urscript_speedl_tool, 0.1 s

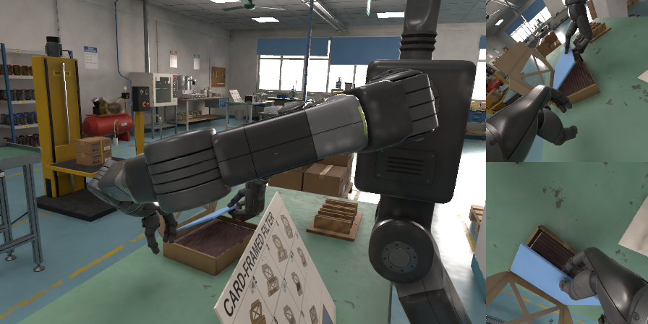R -15 359 928, -74 50 45, 42 87 -26, 2, tips 15 37 124, 24 54 125, 7 54 125, -10 42 56, -22 42 51. L -180 387 758, 10 99 8, -36 11 -93, 35, tips 15 -22 124, 24 -72 126, 6 -72 125, -10 -40 66, -21 -39 59. Base. Camera 502, 1 23 97, 100 -4 0

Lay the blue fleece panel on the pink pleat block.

speedl(in_tool([-0.010, 0.046, 0.061, 0.00, -0.15, -0.09]), a=5) # right
rq_move(254) # right
set_thumb([0.000, 0.000, 0.000]) # right
set_index([0.000, 0.000, 0.000]) # right
set_middle([0.000, 0.000, 0.000]) # right
set_ring([0.000, 0.000, 0.000]) # right
set_little([0.000, 0.000, 0.000]) # right
speedl(in_tool([0.000, 0.000, 0.000, 0.00, 0.00, 0.00]), a=5) # left
rq_move(161) # left
set_thumb([0.000, 0.000, 0.000]) # left
set_index([0.000, 0.000, 0.000]) # left
set_middle([0.000, 0.000, 0.000]) # left
set_ring([0.000, 0.000, 0.000]) # left
set_little([0.000, 0.000, 0.000]) # left
set_base([0.000, 0.000, 0.00])
